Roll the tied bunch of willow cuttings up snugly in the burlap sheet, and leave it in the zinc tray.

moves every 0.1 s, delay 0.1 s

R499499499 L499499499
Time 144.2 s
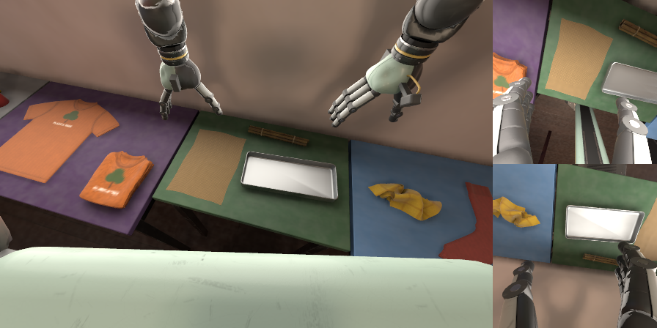C559 R577582334500600499400500502126t500425645i523574647m500574647r477574647e618494273 L464590351500600501600500497126t500576645i523426647m500426647r477426647e409502302

B502504502
B505516506
B510531512
L493502500 B514542516
B516549519
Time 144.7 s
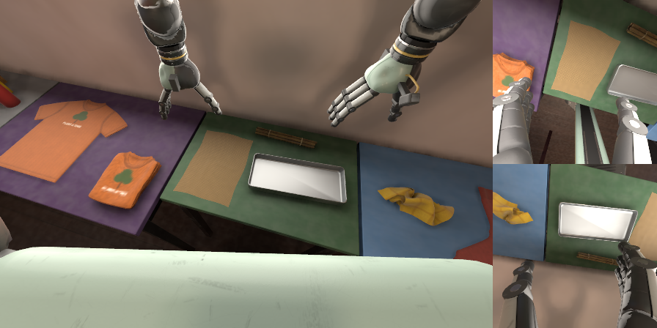C558 R575582334499600499400499502126t500425645i523574647m500574647r477574647e617494273 L463590352499600501600501497126t500576645i523426647m500426647r477426647e409502303

R496499500 B516551520
B515547518
B512538515
B507523509
B503508504
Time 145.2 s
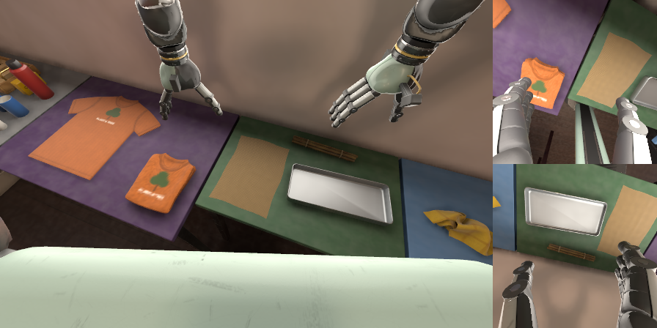C559 R577582333501600499400501502126t500425645i523574647m500574647r477574647e621494271 L465591351501600501600499497126t500576645i523426647m500426647r477426647e413502301

hold
hold
hold
hold
hold
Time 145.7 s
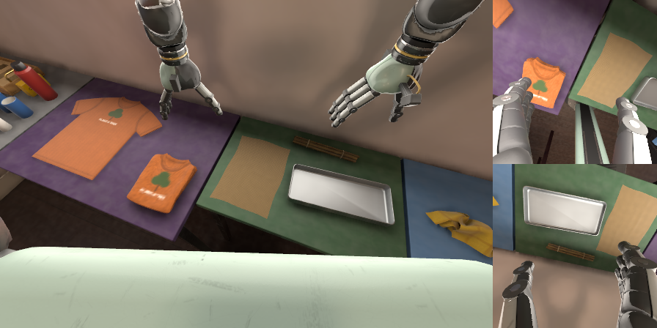C559 R577582334500600499400500502126t500425645i523574647m500574647r477574647e617494273 L464590351500600501600500497126t500576645i523426647m500426647r477426647e408502302

hold
hold
hold
R511501494501499501500t500502500i500498500m500498500r500498500 L500503496500496500500t500498500i500502500m500502500r500502500e502498500
R520504490503497502500t500505500i500495500m500495500r500495500 L499509493500492500500t500494500i500506500m500506500r500506500e501497499
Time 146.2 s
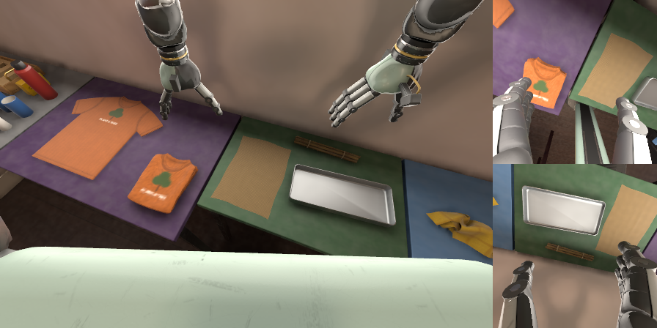C559 R577582333500600499400500502126t500425645i523574647m500574647r477574647e618494273 L464591351500600501600500498126t500576645i523426647m500426647r477426647e409502302

R526507486504496503500t500508500i500492500m500492500r500492500e523509474 L499510492500491500500t500491500i500509500m500509500r500509500e499501500
R530510482504495504500t500510500i500490500m500490500r500490500e526512468 L499509492500491500500t500490500i500510500m500510500r500510500
R532515478506494506500t500510500i500490500m500490500r500490500e532522460 L499509492500490500500t500490500i500510500m500510500r500510500
R532521474507492507500t500508499i500490499m500490499r500490499e536534455 L499510493500491500500t500492500i500510500m500510500r500510500
R527524475508492508500t500506499i500490499m500490499r500490499e534545456 L499510493500491500500t500494500i500510500m500510500r500510500
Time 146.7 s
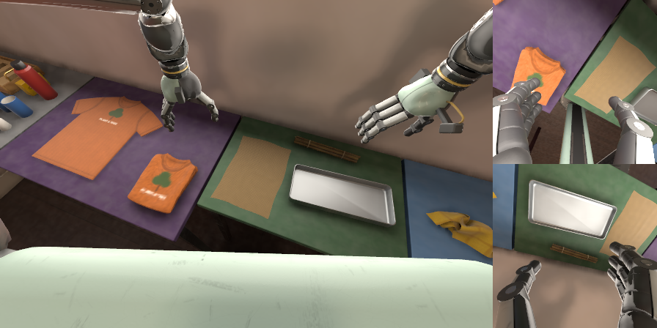C559 R593589325491599508401491492104t500437646i523560647m500560647r477560647e632501257 L464597348500600500599500516104t500563645i523440647m500440647r477440647e408503302

R521525478508492508500t500506500i500489500m500489500r500489500e529551459 L499509493501491500500t500494500i500511500m500511500r500511500
R512520485506494505500t500507500i500489500m500489500r500489500e518540473 L499507494500493500500t500493500i500511500m500511500r500511500
R505514491504496502500t500508500i500489500m500489500r500489500e509526486 L498505496500495500500t500492499i500511500m500511500r500511500
R503510495503497501500t500509500i500489500m500489500r500489500e506521491 L497505497500496500500t500492499i500511500m500511500r500511500
R504509495503497502500t500509499i500495500m500495500r500495500e505520489 L497504496500497500500t500491500i500511500m500511500r500511500
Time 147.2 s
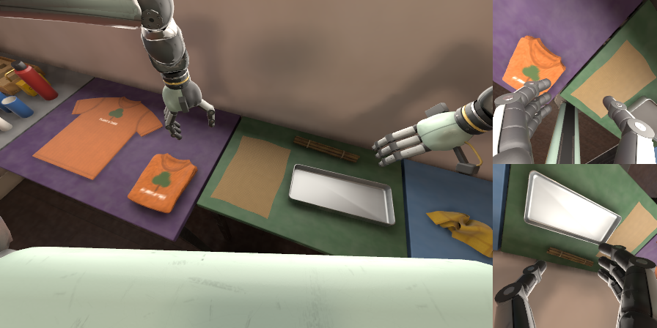C559 R600600317478596518404482478079t500446645i523543646m500543646r477543646e646525238 L463601345500600501596500529078t500553645i523457647m500457647r477457647e406506303

R504511495504497502500t500510499i500495500m500495500r500495500e504517487 L499504496500496500500t500491500i500512500m500512500r500512500
R503516496505495502500t500510500i500496500m500496500r500496500e501500485 L499506494500494500500t500490500i500505500m500505500r500505500
R503522497506494502500t500505500i500499500m500499500r500499500e498489486 L498508493500492500500t500490500i500505500m500505500r500505500
R502523500506494502500t500506500i500495500m500495500r500495500e499495491 L498510493500491500500t500490500i500504500m500504500r500504500
R500521505505494502500t500501500i500499500m500499500r500499500 L498510492500491500500t500489500
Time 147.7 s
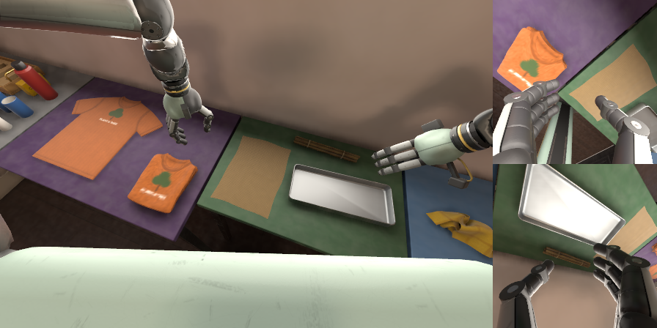C559 R602609317471593524407480468061t500458645i523537647m500537647r477537647e647529230 L463605343500600500592500540054t500540645i523468647m500468647r477468647e404508303

R499521509504493501500t500504500 L498510493500490500500t500497499i500503499m500503499r500503499
R498521511503493500500t500508500i500497500m500497500r500497500 L498510493500490500500t500488497i500507498m500507498r500507498
R496520512501493499500t500516498i500492499m500492499r500492499 L498510492500491500500t500497500i500500499m500500499r500500499
R494519514501492498500t500501500i500501500m500501500r500501500 L498509493500491500500t500496500i500501500m500501500r500501500
R492518515500491497500e498558528 L498509493500491500500t500501501i500497501m500497501r500497501
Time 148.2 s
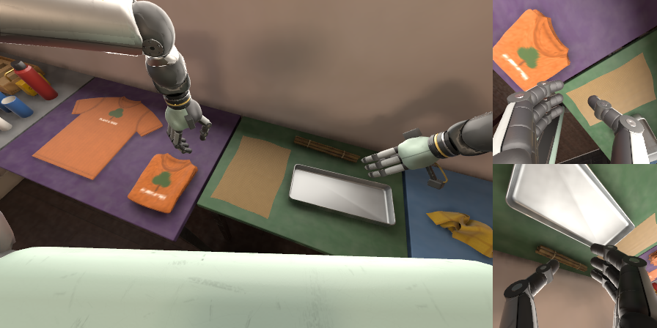C559 R601621323467591524413481454045t500468644i523531646m500531646r477531646e648540235 L462611339500600500583500556039t500530644i523474646m500474646r477474646e402512304

R490516516499491496500e493555532 L498510492500491500500
R488510517498491496500e488546539 L498510492500491500500
R487506517497490496500e487529540 L498510493500491500500
R487504517498490495500e489508538 L498509493500492500500
R488502517498491495500e491495535 L498508493500492500500
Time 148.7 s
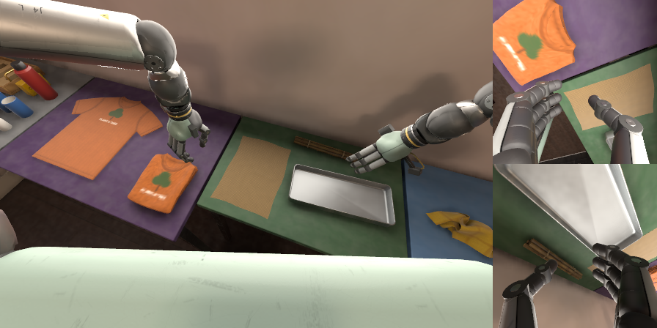C559 R595628332469594516422484439055t500463645i523536647m500536647r477536647e644564252 L462617336499600500572501569041t500530645i523472647m500472647r477472647e401515305

R488502517498491495500e490489536 L499508493501492500500
R487503519497489494500e486487540 L499509493501492500500
R486504521497489494500e483486541 L498509493500491499500
R485506522497488493500e479486543 L498510493500490499500
R486507523498488492500e476488542 L498510492500491500500
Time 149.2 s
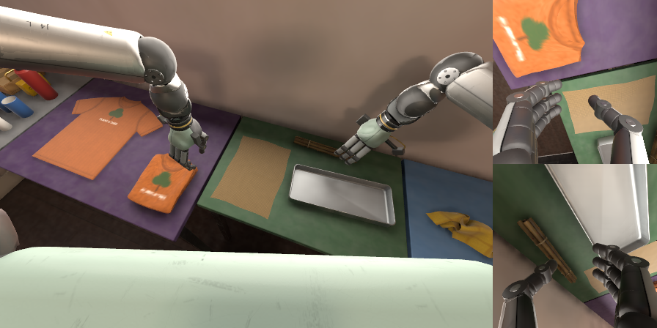C559 R589631343477597505435488425055t500463645i523536647m500536647r477536647e638558272 L462622333500600500560500580041t500531645i523472647m500472647r477472647e400519305

R488507524499488491500e474489540 L498510492500491500500e498512503
R490509524499488491500e471488538 L498510492500491500500e496513502
R493510526500488491500e470486535 L498509493500491500500
R497510526501489491500e470488533 L499509492500491500500
R500510523501491491500e472490527 L499509492500491500500
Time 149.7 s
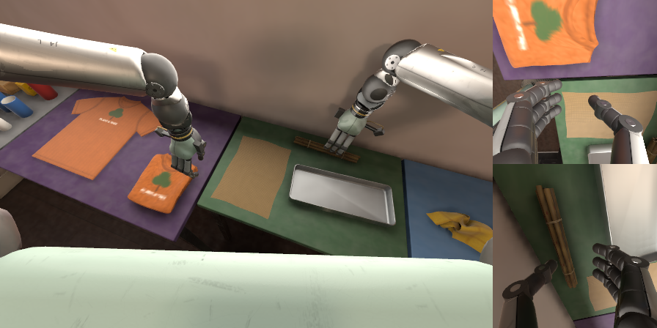C559 R585636357492600499453496412055t500463645i523536647m500536647r477536647e624551292 L461628329500600500545500589041t500531645i523472647m500472647r477472647e398524306

R502508515501494494500e480493517 L499507494500494500500
R501502505501498497500
hold
hold
R500499499
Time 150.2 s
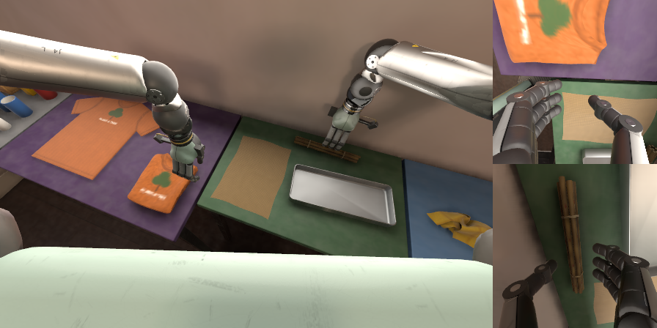C559 R585639363500600500459500409055t500463645i523536647m500536647r477536647e616547300 L461630327500600500538500592041t500531645i523472647m500472647r477472647e398526306

hold
hold
R498498499 L499499499
hold
R499499498
hold
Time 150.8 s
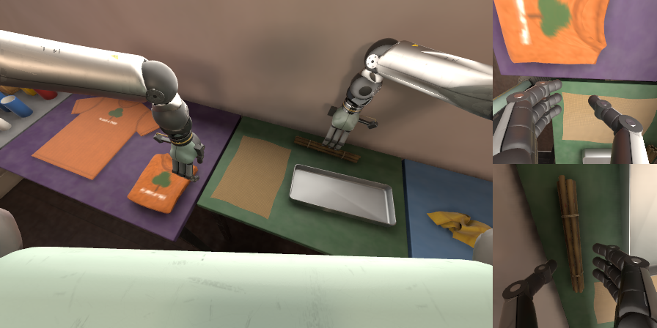C559 R585638363500600500459500409055t500463645i523536647m500536647r477536647e616547300 L461630327500600500538500592041t500531645i523472647m500472647r477472647e398526306

R500499499
R500501499
R501511500500499500500e495502505
R501523501e492503507
R501530502500499500500e489504508
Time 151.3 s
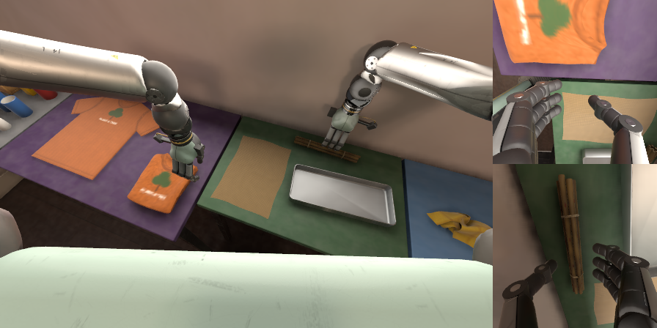C559 R585641363500600500459500409055t500463645i523536647m500536647r477536647e616548300 L461630327500600500538500592041t500531645i523472647m500472647r477472647e398526306

R501531502501499500500e490507508
R502525501
R501518499
R500508499
hold
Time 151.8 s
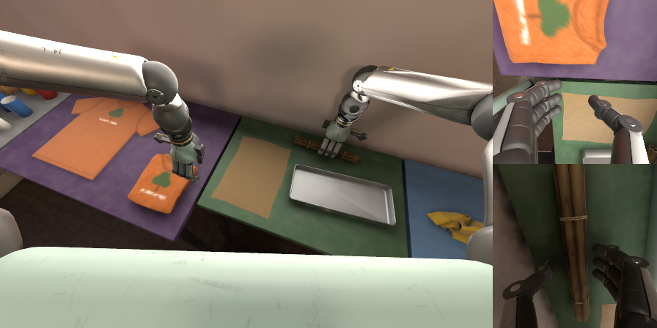C559 R586656364500600500460500408055t500463645i523536647m500536647r477536647e612551302 L461630327500600500538500592041t500531645i523472647m500472647r477472647e398526306

R499499499
hold
Rt500502500i500498500m500498500r500498500
R500496499t500505500i500495500m500495500r500495500
R500494499t500509500i500491500m500491500r500491500
Rt500511500i500489500m500489500r500489500
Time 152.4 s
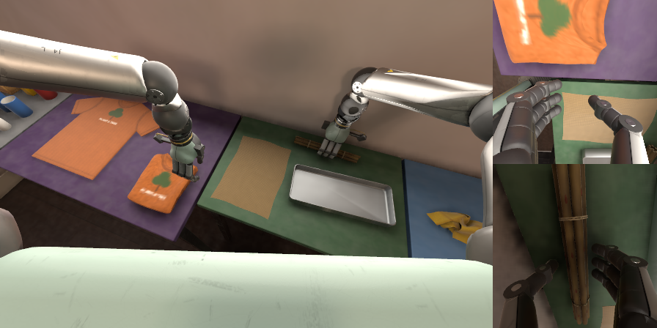C559 R586656364500600500460500408050t500465645i523533647m500533647r477533647e612551302 L461630327500600500538500592041t500531645i523472647m500472647r477472647e398526306

Rt500512500i500488500m500488500r500488500
Rt500502500i500499500m500499500r500499500
Rt500506498i500498499m500498499r500498499
Rt500513496i500495498m500494498r500494498
Rt500519493i500491497m500490497r500490497
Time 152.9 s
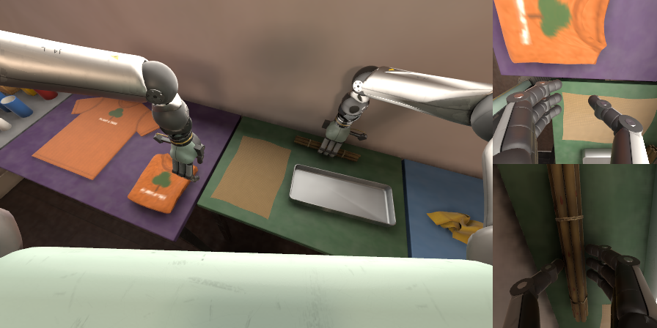C559 R586655364500600500460500408033t500474645i523524646m500525646r477525647e612551302 L461630327500600500538500592041t500531645i523472647m500472647r477472647e398526306

Ri500491498
Rt500518493i500490497m500489497r500489497
Rt500517494i500490498
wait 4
R500499498
hold
hold
R500496499
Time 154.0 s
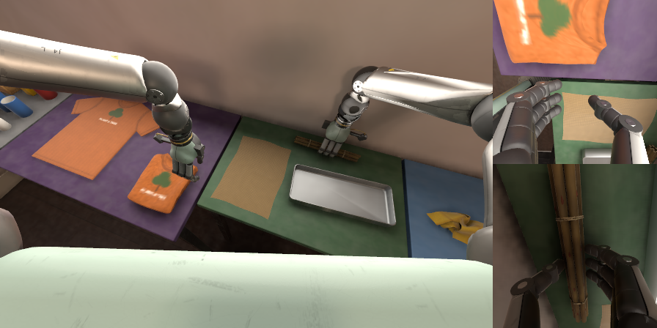C559 R586655364500600500460500408030t500476644i523523646m500524646r477524646e612551302 L461630327500600500538500592041t500531645i523472647m500472647r477472647e398526306

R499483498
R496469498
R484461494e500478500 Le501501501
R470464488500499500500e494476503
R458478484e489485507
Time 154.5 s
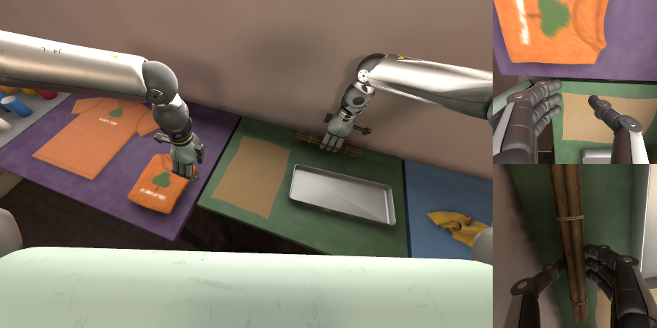C559 R583645363500600500460500408030t500476644i523523646m500524646r477524646e614545301 L461630327500600500538500592041t500531645i523472647m500472647r477472647e397526306

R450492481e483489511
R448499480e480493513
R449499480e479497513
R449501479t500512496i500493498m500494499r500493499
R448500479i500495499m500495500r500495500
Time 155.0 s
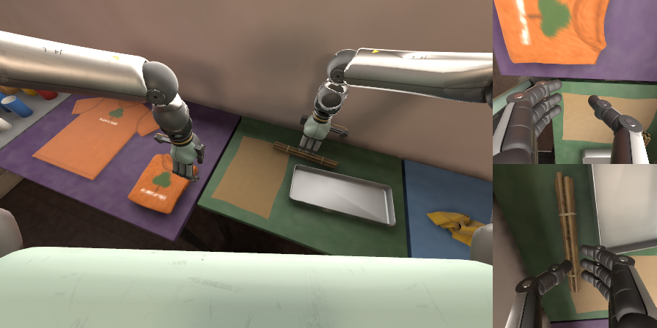C559 R558639353500600500461501408008t500489640i523515644m500515644r477515644e607539306 L461630327500600500538500592041t500531645i523472647m500472647r477472647e398526306

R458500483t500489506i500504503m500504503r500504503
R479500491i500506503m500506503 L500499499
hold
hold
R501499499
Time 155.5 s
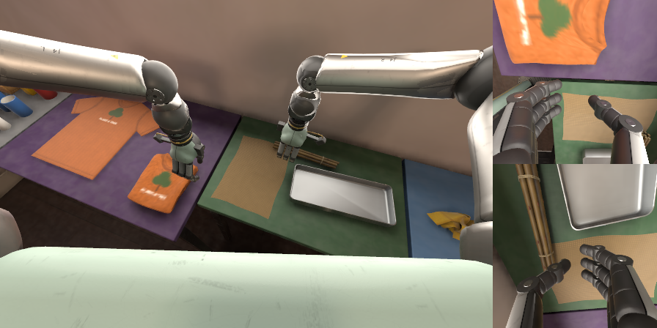C559 R541639347501600500461500408016t500483644i523517646m500517646r477517646e599540310 L461630327500600500538500592041t500531645i523472647m500472647r477472647e398526306

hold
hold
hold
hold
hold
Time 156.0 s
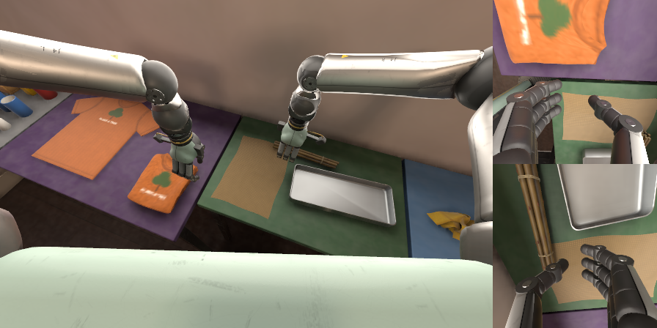C559 R541639347500600500461500408019t500481645i523518646m500518647r477517646e599540310 L461630327500600500538500592041t500531645i523472647m500472647r477472647e398526306

R505501501t500496500i500503500m500503500r500504500
R510503504t500493500i500507500m500507500r500507500
R514505506t500490500i500510500m500510500r500510500
R516506508t500489500i500511500m500511500r500511500
R518507508t500488500i500511500m500511500r500511500
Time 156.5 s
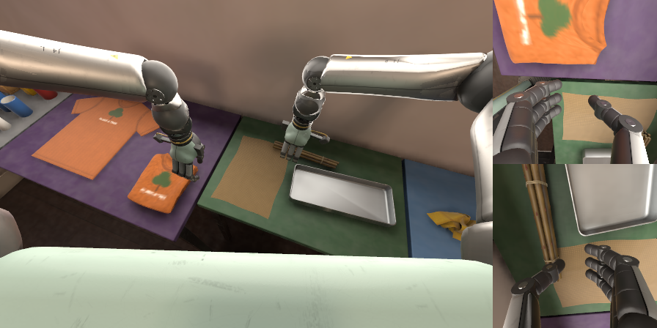C559 R545641349500600500461500408034t500474645i523525647m500526647r477525647e600540310 L461629327500600500538500592041t500531645i523472647m500472647r477472647e398526306

R520507509t500490500i500509500m500509500r500509500
R520507509
R520508510
R518510509
R516511507
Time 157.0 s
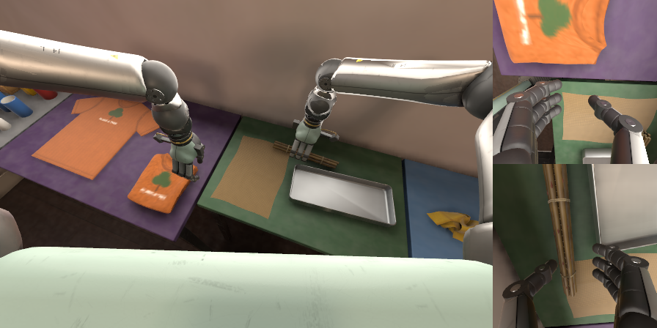C559 R556646355500600500461500408055t500463645i523536647m500536647r477536647e604543308 L461629327500600500538500592041t500531645i523472647m500472647r477472647e398526306

R514511506
R512511505
R509509504
R507508503
R504514501
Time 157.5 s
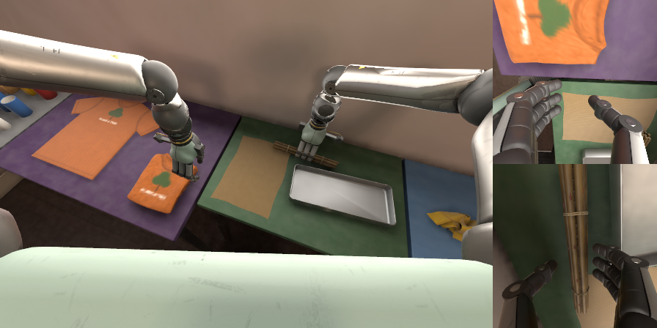C559 R562652358500600500461500408055t500463645i523536647m500536647r477536647e605546307 L461629327500600500538500592041t500531645i523472647m500472647r477472647e398526306

R501519499
R500513499
R499504499
hold
hold
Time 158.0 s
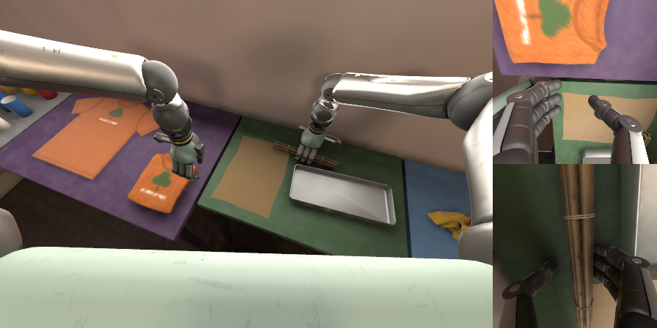C559 R563658359500600500461500408055t500463645i523536646m500536646r477536646e604550308 L461629327500600500538500592041t500531645i523472647m500472647r477472647e398526306

R500497499t500502500i500498500m500498500r500499500
R500493499t500505500i500495500m500495500r500495500
R500493499t500509500i500492500m500492500r500492500
R499496498t500511500i500489500m500490500r500489500
Rt500512500i500488500m500488500r500488500
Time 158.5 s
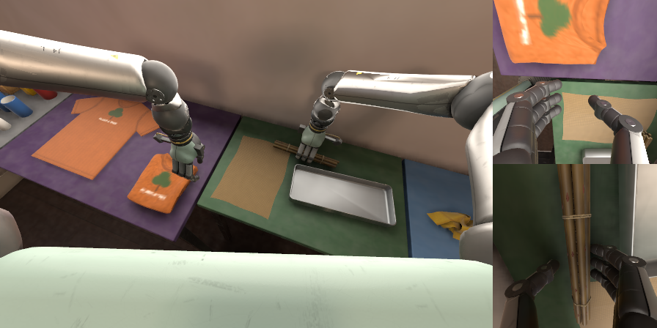C559 R563656359500600500461500408044t500468645i523530646m500530646r477530646e604549308 L461629327500600500538500592041t500531645i523472647m500472647r477472647e398526306

Rt500505500i500496500m500496500r500496500
Rt500502499i500501500m500501500r500501500
Rt500508497i500499499m500499499r500499499
Rt500515494i500494498m500494498r500494498
Ri500492498
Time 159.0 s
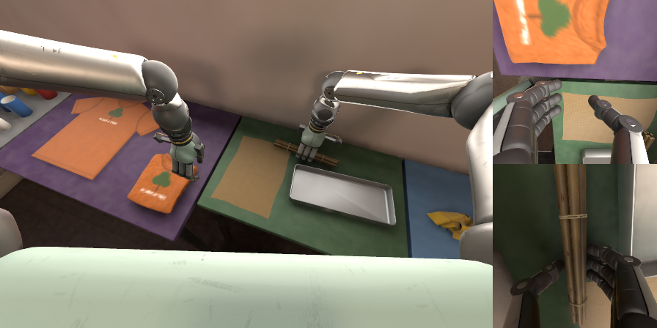C559 R563656359500600500461500408031t500476644i523525646m500525646r477524646e604549308 L461629327500600500538500592041t500531645i523472647m500472647r477472647e398526306

R500498499t500516494i500488497m500489497r500489497
Rt500516495
hold
Rr500491498
Rm500491498
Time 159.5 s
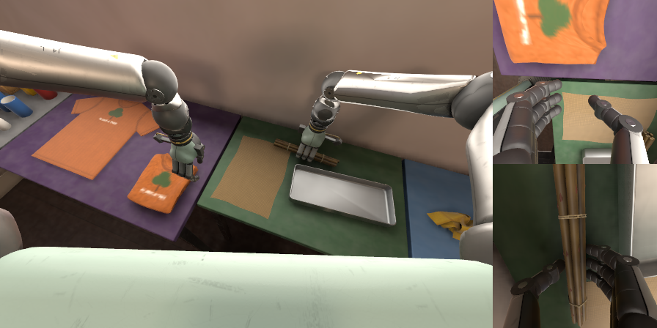C559 R563656359500600500461500408029t500476644i523523646m500523646r477523646e604549308 L461629327500600500538500592041t500531645i523472647m500472647r477472647e398526306

hold
hold
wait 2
R500483498e500488500
R497467497
R485461492
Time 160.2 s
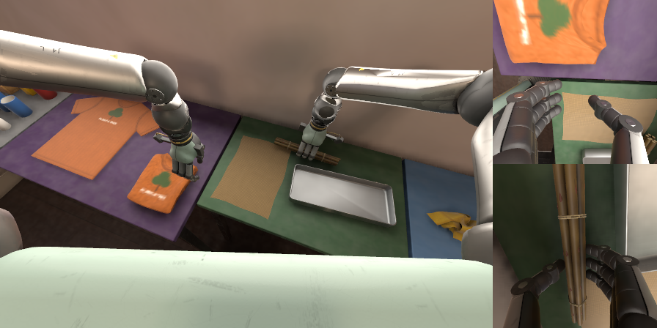C559 R563651358500600500461500408029t500476644i523523646m500523646r477523646e605546307 L461629327500600500538500592041t500531645i523472647m500472647r477472647e398525306

R471466485
R458478481
R451493479
R449499477e471498514
R449499477e466492514
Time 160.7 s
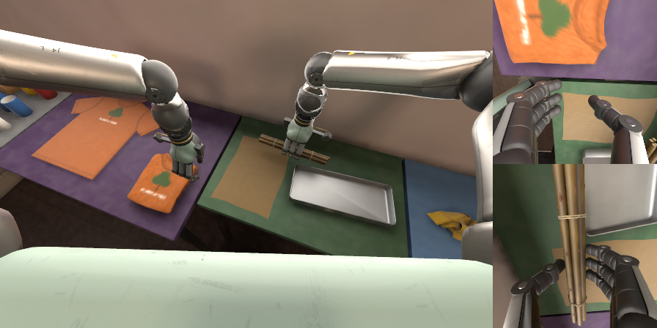C559 R543640350500600500461500408029t500476644i523523646m500523646r477523646e601540310 L461629327500600500538500592041t500531645i523472647m500472647r477472647e398526306

R449499476500499501500e464496513
R449501476e464503512
R451505477e464506511
R453511478
R466522484
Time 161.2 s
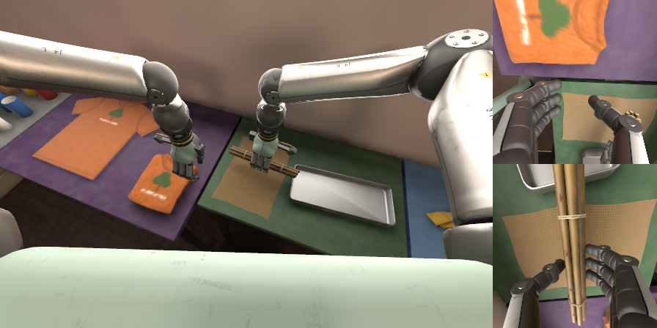C559 R516642337500600500462500408029t500476644i523523646m500523646r477523646e582540316 L461630327500600500538500592041t500531645i523472647m500472647r477472647e398526306

R480532490
R493529495
R499520498
R502509499
R501502498500500500500
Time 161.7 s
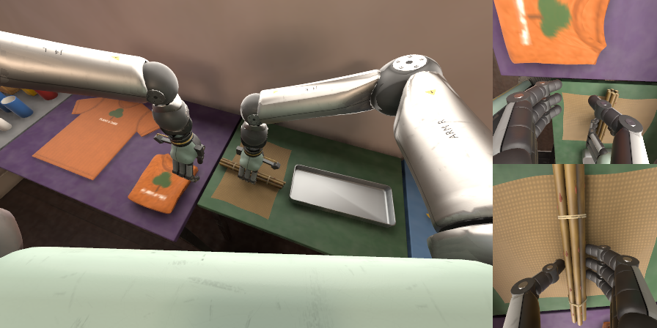C559 R508656334500600500462500408029t500476644i523523646m500523646r477523646e572550318 L461630327500600500538500592041t500531645i523472647m500472647r477472647e398526306

hold
hold
Rt500509498i500495499m500496499r500496499
Rt500499500i500499500m500499500r500499500
Ri500501500m500501500r500501500
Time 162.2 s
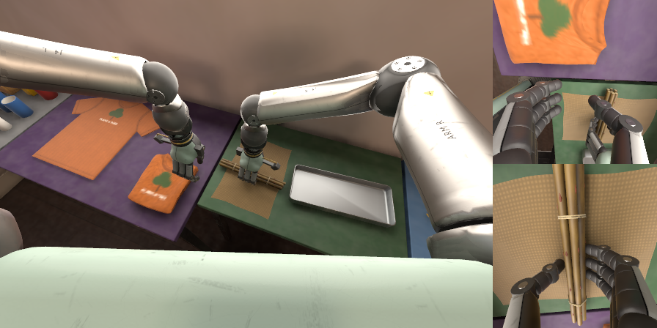C559 R508656334500600500462500408030t500475645i523523646m500523646r477523646e572550318 L461630327500600500538500592041t500531645i523472647m500472647r477472647e398526306

hold
Rt500500499i500501500m500501500r500502500
Ri500502500m500502500
Rt500496500i500505500m500505500r500505500
Rt500495500
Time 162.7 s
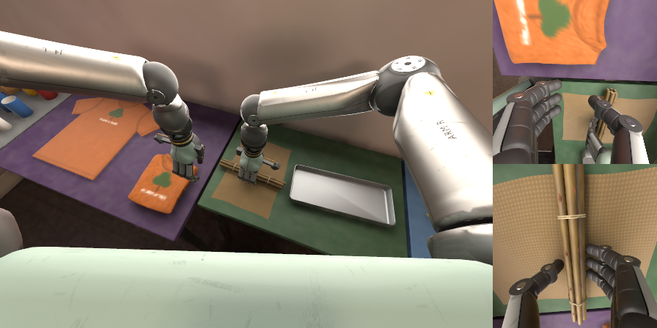C559 R508656334500600500462500408034t500474644i523526646m500525646r477525646e572550318 L461630327500600500538500592041t500531645i523472647m500472647r477472647e398526306

Rr500504500
Rt500497501
Rm500501500
hold
R501491498 L505503497
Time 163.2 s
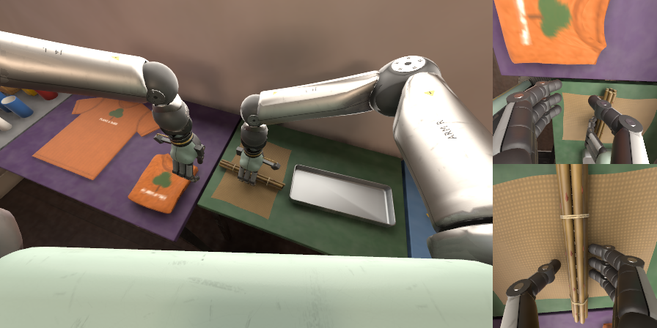C559 R508656334500600500462500408043t500469645i523530647m500530646r477530646e572550318 L461630327500600500538500592041t500531645i523472647m500472647r477472647e398526306

R502477496 L511510494
R506473485 L518517492
R511480468 L524522490
R515490457e519493497 L527524488
R517496452499500500500 L527526488500500500500
